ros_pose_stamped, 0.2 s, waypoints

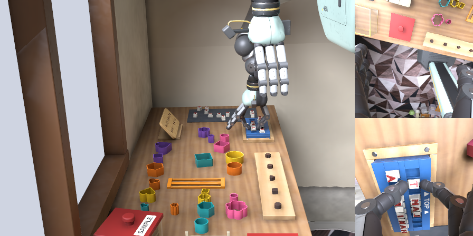R 298 -306 45, 3 -3 -100, 99 -17 3, 17, tips 0 -18 144, 23 93 137, 0 17 146, -23 89 140. L 417 357 409, 0 0 -100, 0 -100 0, 126, tips 0 76 145, 23 -74 147, 0 -74 147, -23 -74 147. Base. Camera 688 1465 726, -6 -94 -33, -100 8 -5
right_pose: {position: {x: 0.2977, y: -0.3058, z: 0.0451}, orientation: {x: 0.764, y: 0.645, z: 0.001, w: 0.019}}
right_gripper: {position: 0.0168}
right_thumb: {thumb_x: 0.0000, thumb_y: -0.0178, thumb_z: 0.1441}
right_index: {index_x: 0.0230, index_y: 0.0928, index_z: 0.1374}
right_middle: {middle_x: 0.0000, middle_y: 0.0167, middle_z: 0.1457}
right_ring: {ring_x: -0.0230, ring_y: 0.0892, ring_z: 0.1398}
left_pose: {position: {x: 0.4167, y: 0.3566, z: 0.4089}, orientation: {x: 1.000, y: 0.000, z: -0.001, w: 0.000}}
left_gripper: {position: 0.1261}
left_thumb: {thumb_x: 0.0000, thumb_y: 0.0757, thumb_z: 0.1449}
left_index: {index_x: 0.0230, index_y: -0.0741, index_z: 0.1465}
left_middle: {middle_x: 0.0000, middle_y: -0.0741, middle_z: 0.1465}
left_ring: {ring_x: -0.0230, ring_y: -0.0741, ring_z: 0.1465}
base: {forward: 0.0000, left: 0.0000, turn_left: 0.000}

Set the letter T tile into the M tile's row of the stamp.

right_pose: {position: {x: 0.2980, y: -0.3059, z: 0.0451}, orientation: {x: 0.764, y: 0.645, z: 0.002, w: 0.020}}
right_gripper: {position: 0.0199}
right_thumb: {thumb_x: 0.0000, thumb_y: -0.0205, thumb_z: 0.1452}
right_index: {index_x: 0.0230, index_y: 0.0936, index_z: 0.1371}
right_middle: {middle_x: 0.0000, middle_y: 0.0167, middle_z: 0.1453}
right_ring: {ring_x: -0.0230, ring_y: 0.0897, ring_z: 0.1397}
left_pose: {position: {x: 0.4170, y: 0.3568, z: 0.4087}, orientation: {x: 1.000, y: 0.000, z: -0.001, w: 0.001}}
base: {forward: 0.0001, left: 0.0000, turn_left: 0.000}
